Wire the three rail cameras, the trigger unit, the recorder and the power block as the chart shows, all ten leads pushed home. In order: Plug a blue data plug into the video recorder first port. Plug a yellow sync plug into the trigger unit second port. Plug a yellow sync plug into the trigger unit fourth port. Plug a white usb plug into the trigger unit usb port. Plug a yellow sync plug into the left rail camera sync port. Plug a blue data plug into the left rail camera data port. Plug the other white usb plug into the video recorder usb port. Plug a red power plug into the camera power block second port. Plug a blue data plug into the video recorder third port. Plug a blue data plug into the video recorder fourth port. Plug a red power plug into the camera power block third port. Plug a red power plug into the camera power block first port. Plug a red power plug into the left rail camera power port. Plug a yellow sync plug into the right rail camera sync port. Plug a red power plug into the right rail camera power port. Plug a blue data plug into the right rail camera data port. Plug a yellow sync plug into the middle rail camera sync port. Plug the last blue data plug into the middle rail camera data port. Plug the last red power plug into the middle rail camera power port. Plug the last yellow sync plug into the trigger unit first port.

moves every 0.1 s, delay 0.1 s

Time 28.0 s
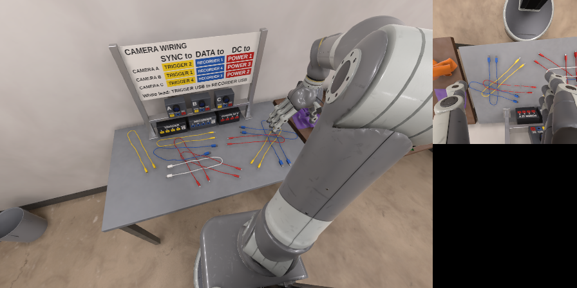C552 R582623379500600500401500486153t500408676i530590678m500590678r470590678e547526291

hold
Ri500503499r500503499
Ri500513494r500513494
Ri500521490r500521490
Ri500528482r500528482
Ri500521485r500521485
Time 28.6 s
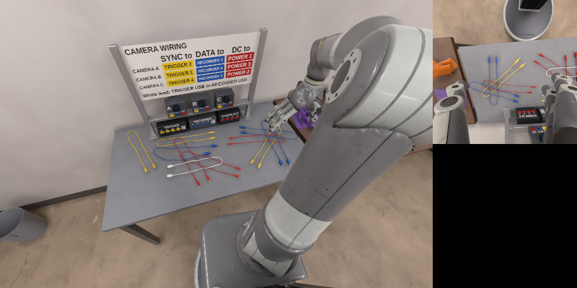C552 R582623379500600500401500486153t500408676i530611668m500590678r470611668e547526291

Ri500512490r500512490
hold
Ri500508494r500508494
Rt500501500i500507494m500499500r500507494
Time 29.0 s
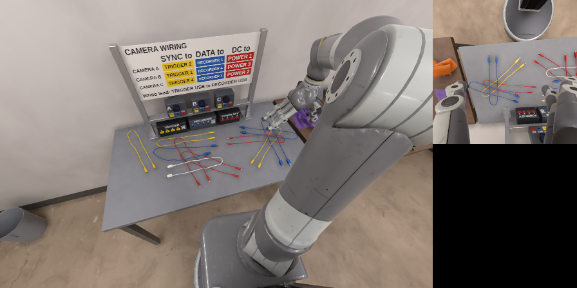C552 R582623379500600500401500486153t500407676i530619662m500590678r470619662e547526291

R496502500501500500500t500509500m500491500
R489506500503501501500t500512500m500488500
R478512499506501501500t500511500m500489500
R468517498508502502500t500509499m500490499
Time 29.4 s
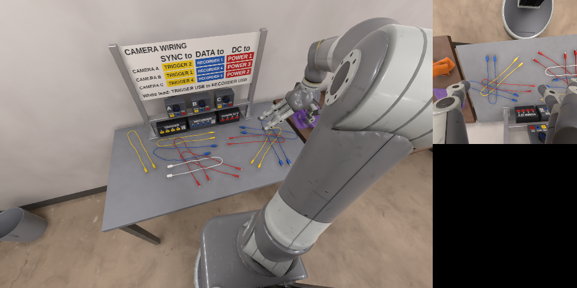C552 R577626379499600505401500487138t500418676i530625657m500579679r470625657e545525288

R460521498510503503500t500508499m500489499
R456523499512503503500t500507500m500489500
R454524498512503503500t500507500m500488500
R453524498512503503500t500507500m500488500
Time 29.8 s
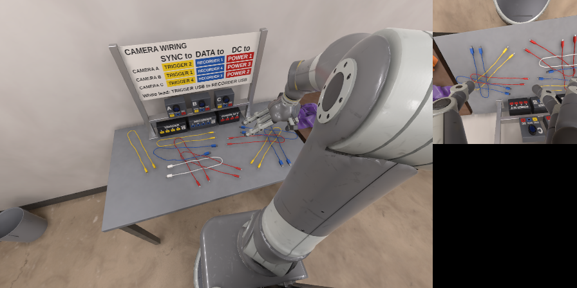C552 R558636379496598521400498492117t500426676i530625657m500566678r470625657e538523280

R455524498512502502500t500508500m500488500
R459523498512502502500t500508500m500488500
R464519498510502502500t500508500m500488500
R470515499508502502500t500509500m500488495
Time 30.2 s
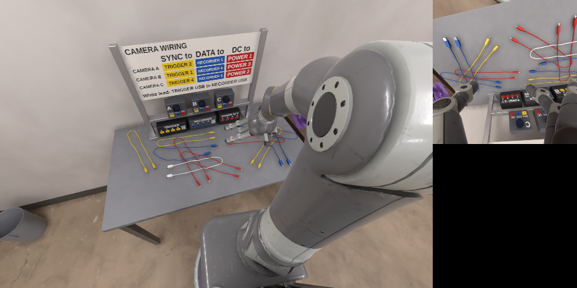C552 R540646378495593537400496495094t500434676i530625657m500551678r470625657e534523275

R477512500506501502500t500509499m500488489
R484509500505501501500t500510499m500487483
R490506500t500510500m500489487
Rt500510500m500489492
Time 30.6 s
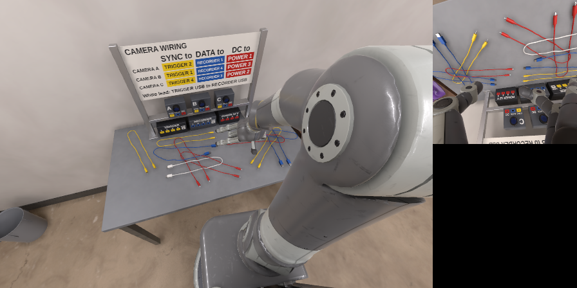C552 R533650378494590543400495497067t500444676i530625657m500535663r470625657e533523274

R499500500t500512493m500490498
Rt500512489m500494499
Rt500512485m500494500
Rt500512487
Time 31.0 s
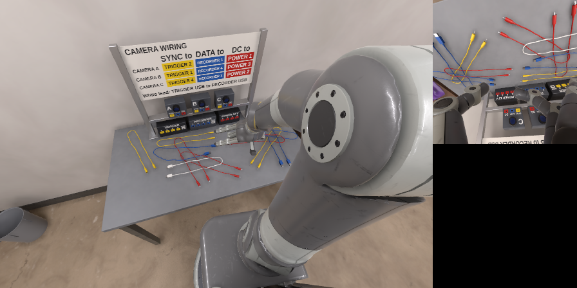C552 R532650378494590543400495497044t500459667i530625657m500526660r470625657e533523274

R500498500t500510492
R500493500t500507496e500493500
R500486500t500506499e500485501
R500481500t500505500e500480500
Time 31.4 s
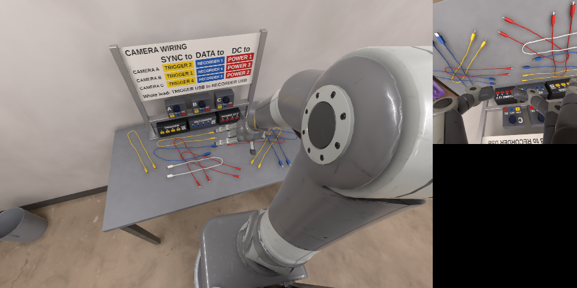C552 R532650378494590543400495497031t500469657i530625657m500523660r470625657e533522274

R500477500m500499499e499480497
R500475500t500505499i500498501m500495498r500498501e498480495
R500477500t500502500i500499500m500500499r500499500e499480497
R500480500i500500499m500501500r500500499e500480499
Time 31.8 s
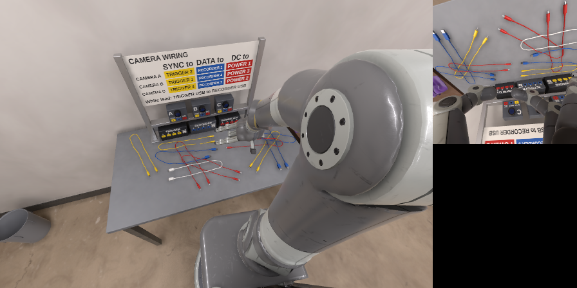C552 R532648378494590543400495497024t500474657i530623658m500521659r470623658e532522273

R500482500e500480501
R501482500e500480501
R500481500i500501500r500501500e500480500
R500480500i500500501r500500501e500480499
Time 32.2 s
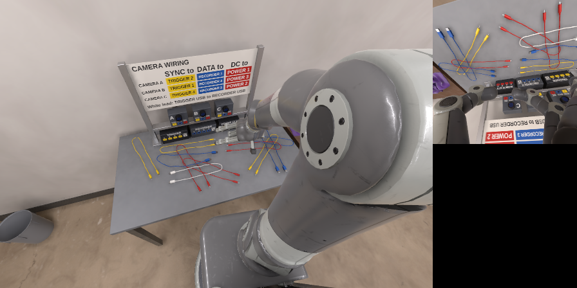C552 R532648378494590543400495497026t500474658i530625656m500523660r470625656e532522273

R500480500i500500501r500500501e500480500
R500480500e500480500
R500481500e500480500
R500481500e500480500
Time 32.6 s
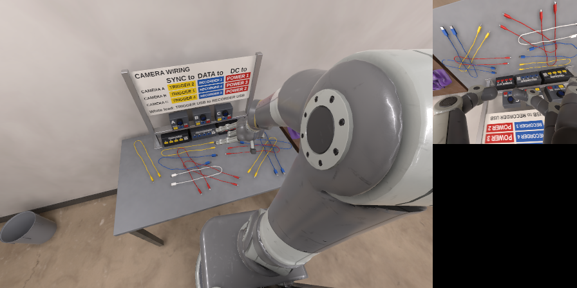C552 R532648378494590543400495497026t500474658i530624658m500523660r470624658e532522273

R501481500e501480501
R500484500i500501499r500501499e502480503
R500490500e502483505
R500496500e501491503
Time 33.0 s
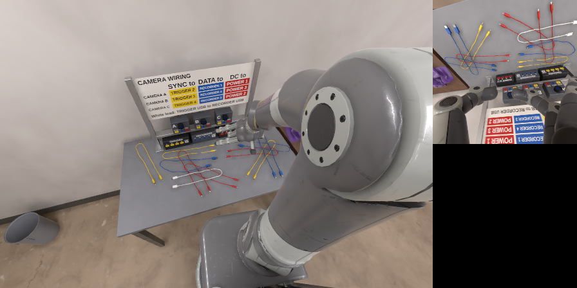C552 R532650378494590543400495497026t500474658i530623658m500523660r470623658e533523274

hold
Ri500502498r500502498
hold
hold
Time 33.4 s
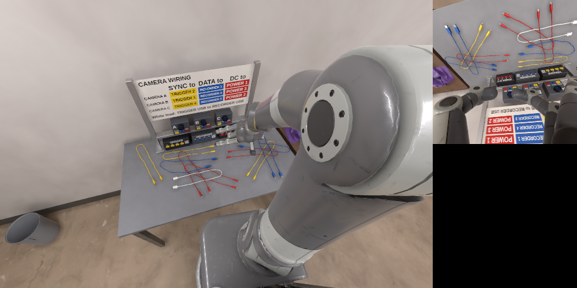C552 R532650378494590543400495497026t500474658i530623659m500523660r470623659e533523274

B501500501
B508500510
B521500527
R499501503500500500500 B534501544
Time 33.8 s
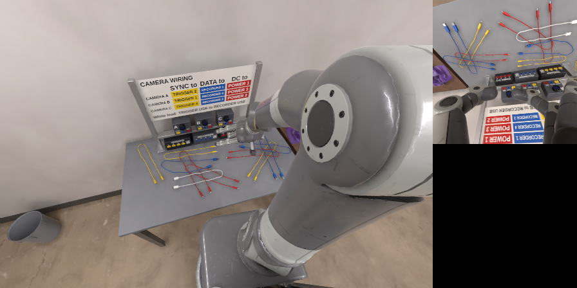C551 R532650379494590544400495496026t500474658i530623659m500523660r470623659e532523276

R498501504 B542502556
R498500501500500500500 B545503559
B543502555
B535502544
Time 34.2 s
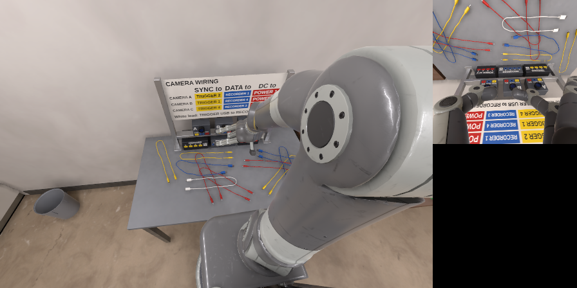C552 R532650378494590544400495496026t500474658i530623659m500523660r470623659e533522274

R501500500 B523501529
B510500511
R502498497
hold
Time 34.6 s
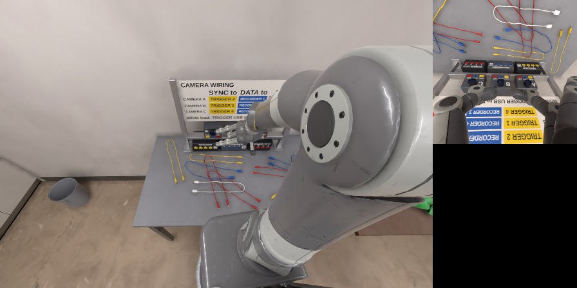C552 R532650378494590544400495496026t500474658i530623659m500523660r470623659e533523274

hold
hold
hold
hold
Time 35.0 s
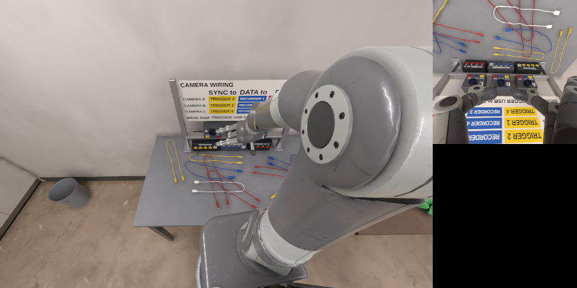C552 R532650378494590544400495496026t500474658i530623659m500523660r470623659e533523274

hold
hold
hold
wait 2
R500508499500505500500t500499500m500502500
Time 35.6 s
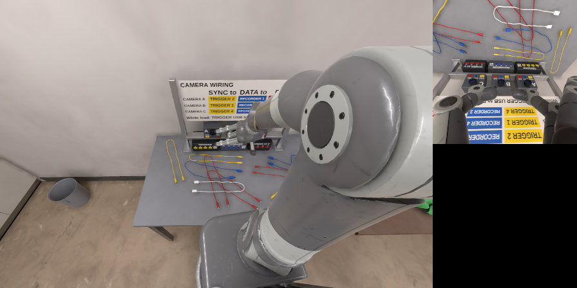C552 R532650378494590544400495496026t500474658i530623659m500523660r470623659e533523274

R501515499500510500500
R501515499500511500500
R500512499500509500500t500499500
R500511498500508500500
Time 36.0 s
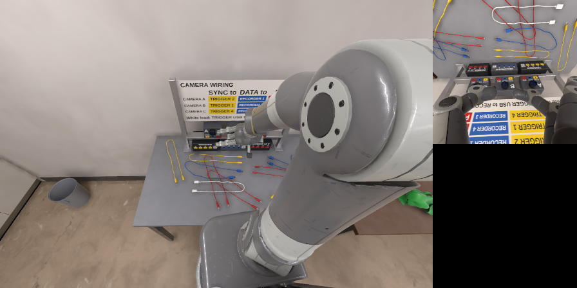C552 R533656378500590544401495510028t500473658i530623659m500525660r470623659e534523279

R500511499500508500500
R500511499500508500500
R501511499500508500500
R500512499500509500500
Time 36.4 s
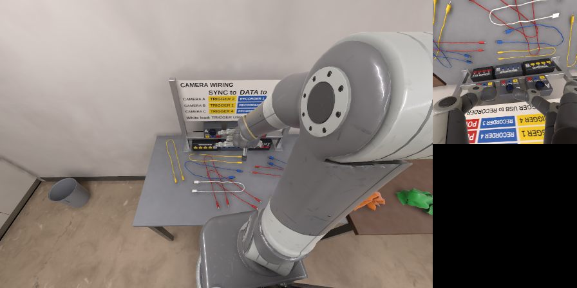C552 R533661377505590544402495521029t500473658i530623659m500525660r470623659e536524284

R500513499500509500500
R501513499500510500500e493503514
R501514499501510500500e490503515
R500515499501511500500e489504517
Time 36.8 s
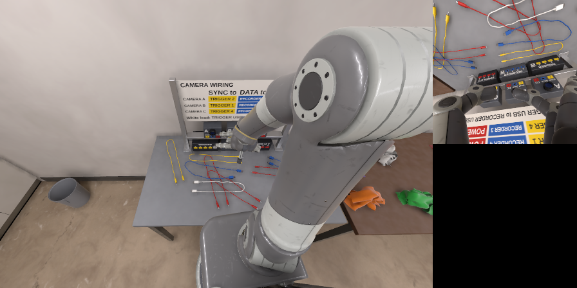C552 R533666377510590543406494534029t500473658i530623659m500525660r470623659e534525291

R500515499500511500500e489505517
R501515499500511500500e489505517
R501520499501515500500e486508524
R501527499501519500500e481512532
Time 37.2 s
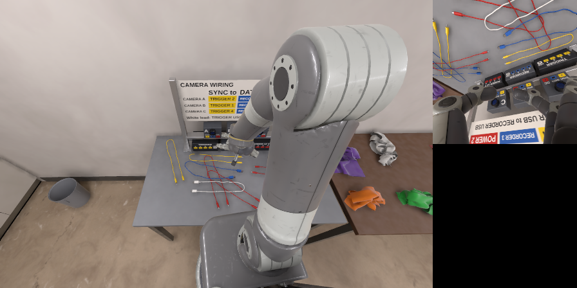C552 R533674377517590540414494551029t500473658i530623659m500525660r470623659e528528300

R501531499500522500500e479516537
R501537498500526500500
R502542497501530500500
R501545499501531500500
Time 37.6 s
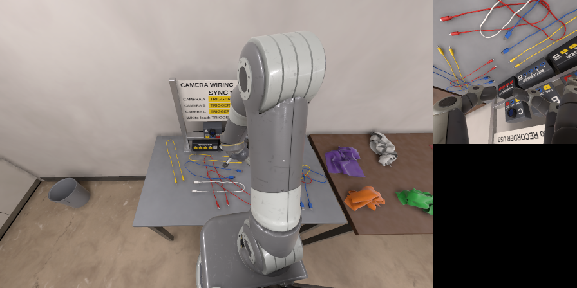C552 R534689376531590532439493579029t500473658i530623659m500525660r470623659e519538319

R501546501501531500500
R502548507501530501500
R502550514500528501500
R501547522500523500500
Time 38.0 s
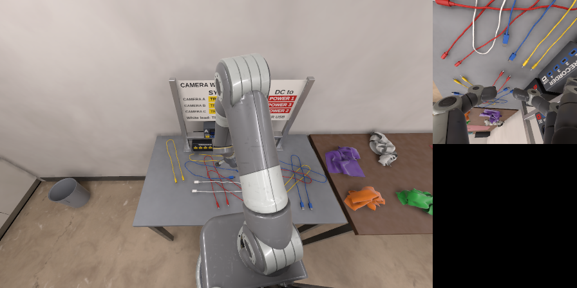C552 R536711378542589515482492598029t500473658i530623659m500525660r470623659e513558341

R499542527500517500500
R499537523501511501500
R500532515501505501500
R501524508501502501500
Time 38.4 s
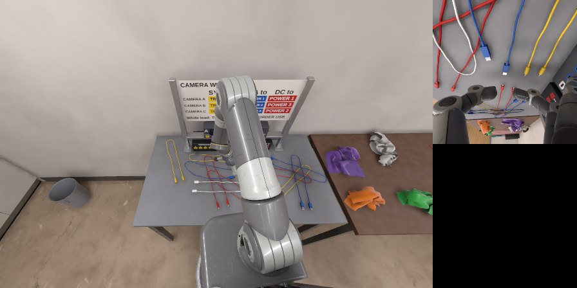C552 R536729387545589504507493600029t500473658i530623659m500525660r470623659e514576353

R500516503e501514507
R500508500
R500502500
hold
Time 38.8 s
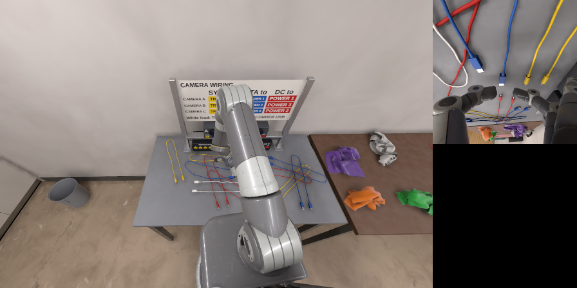C552 R536736388544590504508492599029t500473658i530623659m500525660r470623659e514580355

hold
hold
R499507500t500505500i500502498m500495500r500502498
R497515500
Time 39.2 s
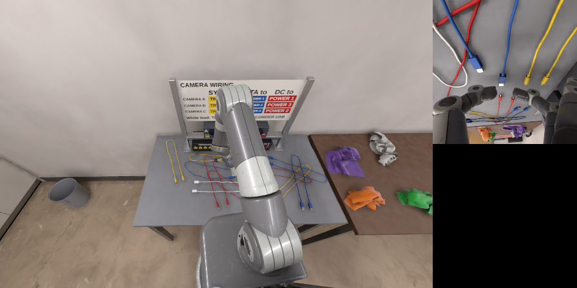C552 R535737389544590504508492599028t500473658i530623659m500524660r470623659e514581356

R497518500t500505500
R499516501t500503500m500495500
R500513500t500503500m500496500
R500510500m500496500
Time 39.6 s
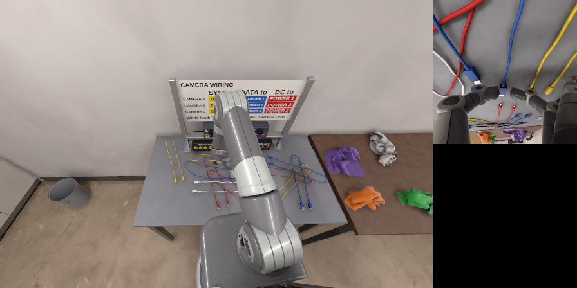C552 R535744388544590504508492599017t500478658i530622660m500518660r470622660e512588358

R500505500500499500500t500503500m500495500
Rt500504500
Rt500504500m500495500
Rt500504500m500495500
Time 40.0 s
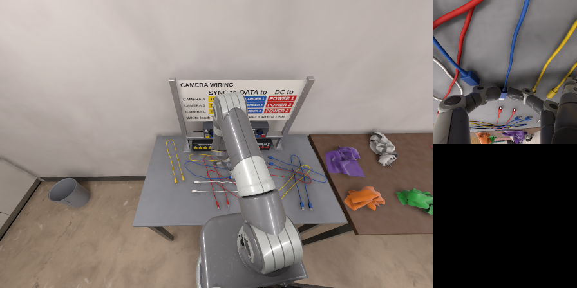C552 R535745389544590504507493599010t500481658i530622660m500514660r470622660e511589358

Rt500502499m500495498
Rt500509494i500499500m500484490r500499500
Rt500515490i500496504m500475482r500496504
Rt500519487i500493506m500470478r500493506
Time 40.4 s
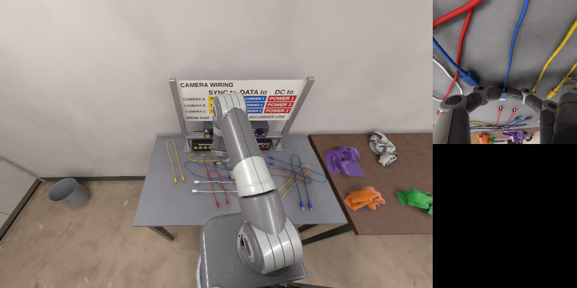C552 R535745389544590504507492599009t500482658i530619662m500514661r470619662e511589358

Rt500519488i500493506r500493505
Rt500520488i500492506r500493505
Rt500520487i500492506r500493505
Ri500507494r500509493
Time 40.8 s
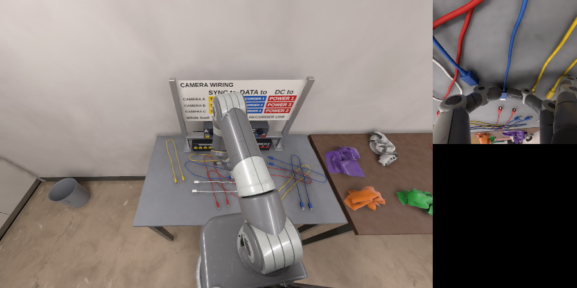C552 R535745389544590505507491599008t500482659i530615665m500513660r470611668e511588358

Ri500513489r500512490
Rr500511491
Ri500511490r500509492
Ri500503497
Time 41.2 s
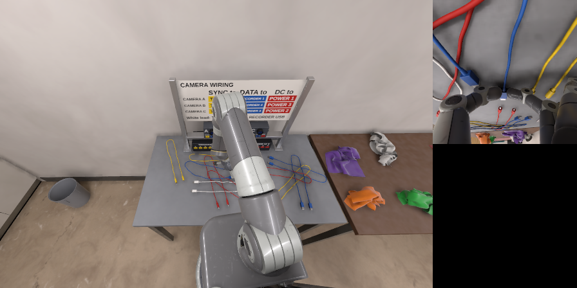C552 R535745389544590504507492599008t500482659i530625656m500514660r470622659e511588358

Ri500499501
hold
hold
hold
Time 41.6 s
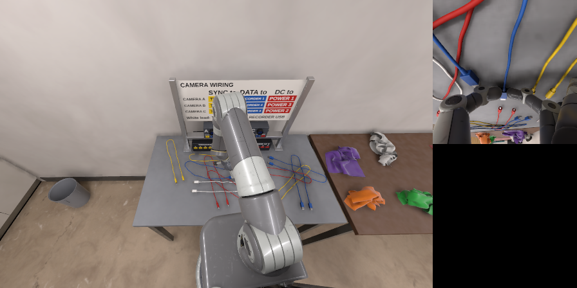C552 R535745389544590504507492599008t500482659i530625657m500514660r470626656e511588358

hold
R501491499500497500500
R500480499500493500500
R498465501500486501500
R497456501499480503500
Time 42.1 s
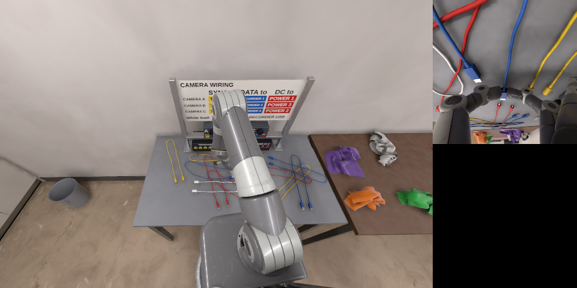C552 R535739388543590508499492600008t500482659i530624657m500513660r470626656e510580354

R495462503498475505500e513459481
R492474505497471507500
R490485507495470508500
R488493508494470508500
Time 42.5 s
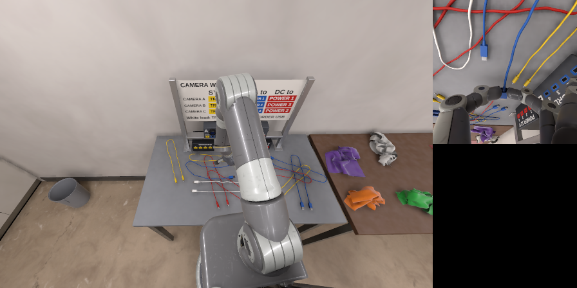C552 R531724391529594520459494591008t500482659i530624657m500513660r470626656e517564347

R488498508494470506500
R488500509496470504500
R488502508498472502500
R488504507500474499500e492503501
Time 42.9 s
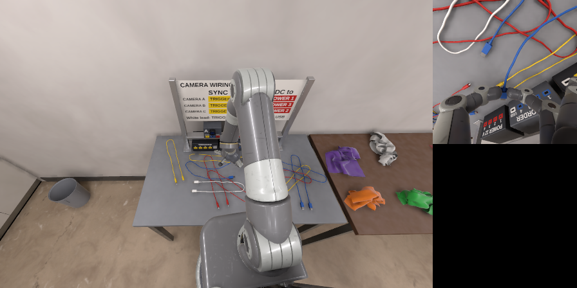C552 R525723394512597522423495563008t500482659i530624657m500513660r470626656e524563347

R491505505502479498500e493504502
R493504504503485499500
R495504503503488499500
R497504503503489499500e526506506
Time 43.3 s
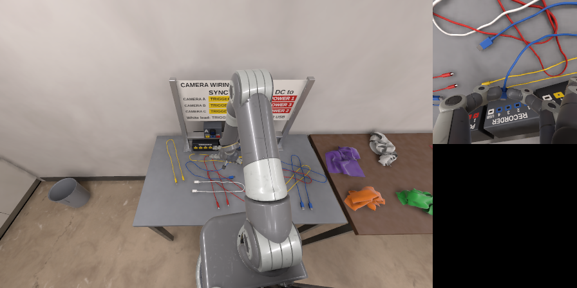C552 R521725396507596527407496537008t500482659i530624657m500513660r470626656e527565349

R495504503503490499500e528507506
R494504504504489499500e527508506
R493508507506483499500e537516509
R490513512508478499500e541524512
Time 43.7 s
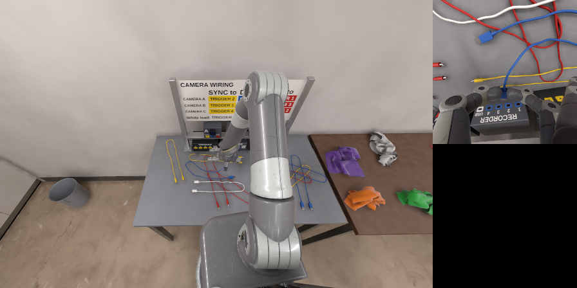C552 R519727398504594533402497519008t500482659i530624657m500513660r470626656e539570352

R491515521507481499500e528526512
R493516527505487500500e514525511
R496514524503493500500e506519508
R500509516e502514506
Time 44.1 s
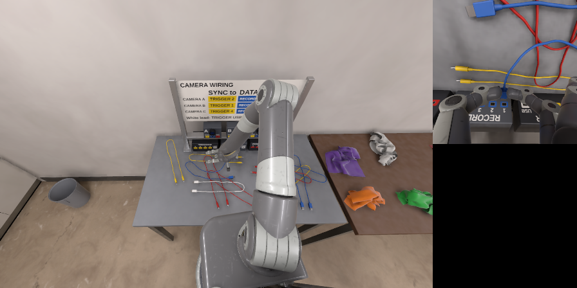C552 R515734408496591541400498494008t500482659i530624657m500513660r470626656e546580357

R501504508e501506503
R500501503e501502501
Re501501500
hold
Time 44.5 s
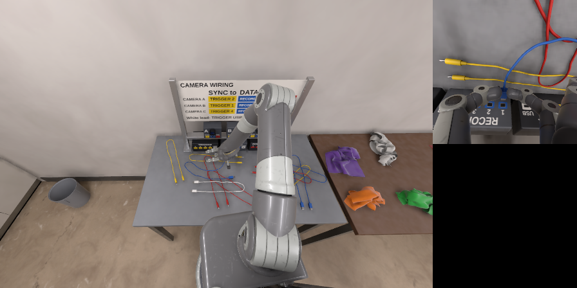C552 R515736411495591542400498494008t500482659i530624657m500513660r470626656e546581358

hold
hold
hold
R500500505501500500500
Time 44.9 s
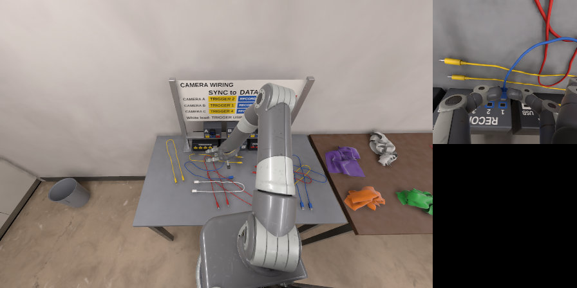C552 R515736411495591542400498494008t500482659i530624657m500513660r470626656e546581358

R499499511502501499500
R498499513e485501502
R498499513501501499500e485500501
R499499510e491501501
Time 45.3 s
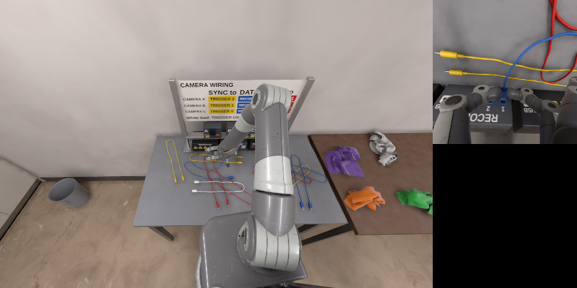C552 R515735416497590544400499495008t500482659i530624657m500513660r470626656e542582358

R500500508e494501501
R500500507e496501501
R500500506e497502501
R500500504e498501500
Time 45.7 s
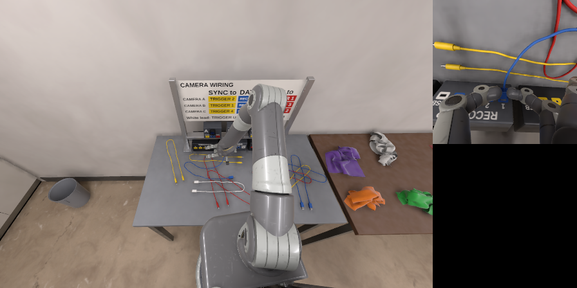C552 R515736419497590544400500495008t500482659i530624657m500513660r470626656e540582359

Re499501500
hold
hold
hold
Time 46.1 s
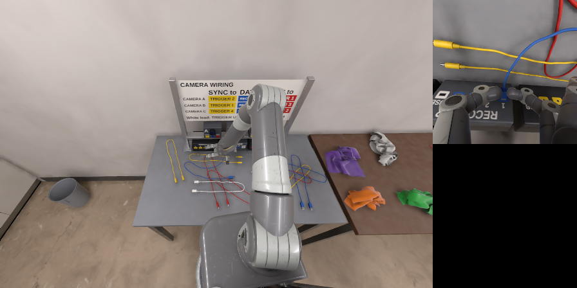C552 R515735420497590544400500495008t500482659i530624657m500513660r470626656e540582359

R500500504500499499500
R500500508500497499500
R500499510500497500500
R500499512500497501500
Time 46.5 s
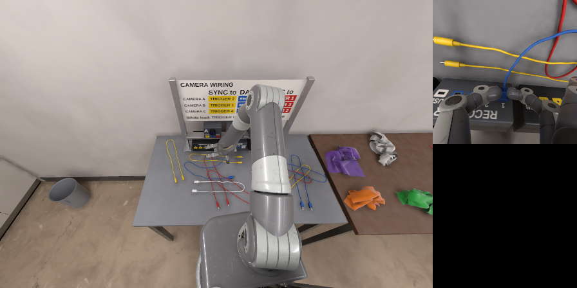C552 R515735422497590544400500492008t500482659i530624657m500513660r470626656e539582359

hold
R499500508501499500500
hold
hold
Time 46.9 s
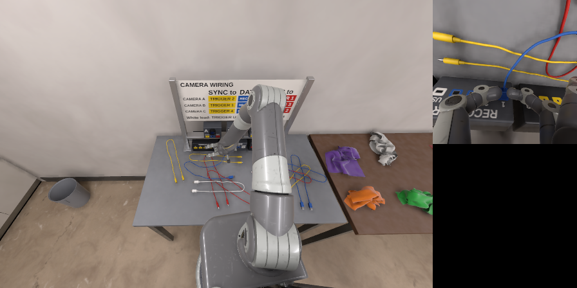C552 R515735422496590544400500491008t500482659i530624657m500514660r470626656e540583359

R499500504t500511494m500483491
R499500501t500499500m500499500
R499500500t500498500m500501500
R499500499t500497500m500503500
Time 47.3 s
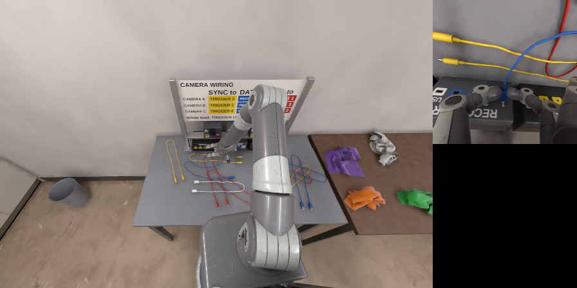C552 R514735421495590544400500490009t500481659i530624657m500513661r470626656e541583359

R500497491t500496500m500505500
R501492481t500492500m500509500
R503482469m500508500r500499501
R505474463498500500500t500496499
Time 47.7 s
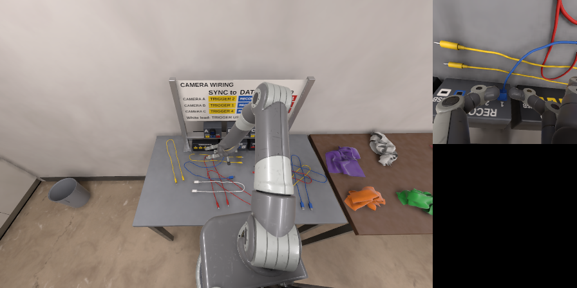C552 R515731413495590544400500490022t500475659i530624657m500521661r470626656e545578356

R511477474494501500500
R516483490490502501500
R518486498488503502500
R518485499488503502500i500500499
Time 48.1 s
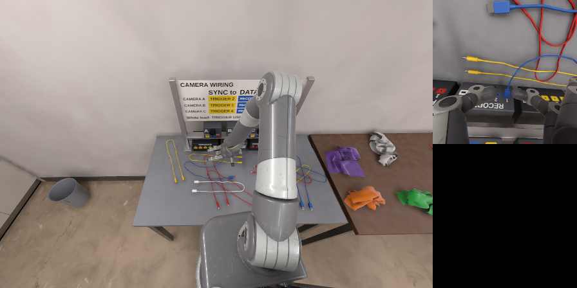C552 R521723406495594533400497493026t500474658i530624657m500523661r470625657e539565349

R519484501493503502500
R521486505500504503500i500501499
R525489506503505504500i500505496
R526490505505504504500i500505496
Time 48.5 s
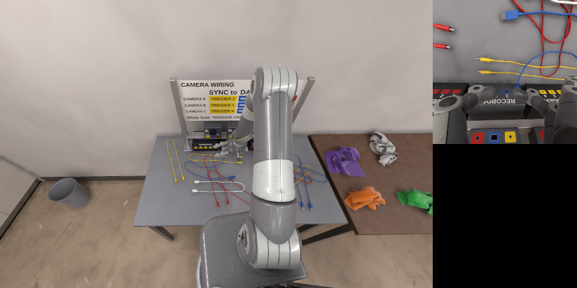C552 R531717407492595530400492499027t500474658i530622659m500523661r470625657e541561346

R521495504505503504500i500503497
R515507503505503503500e561517496
R512518503506503502500e561529499
R510522503507503502500i500503497e558535499
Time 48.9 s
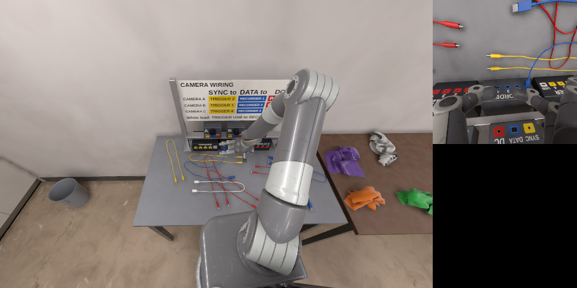C552 R538719408490592538401488503027t500474658i530622659m500523661r470625657e567567344

R508522503507503502500e552538498
R504527502505502502500e541542501
R502532501e532543503
R500527500i500503497e523536502
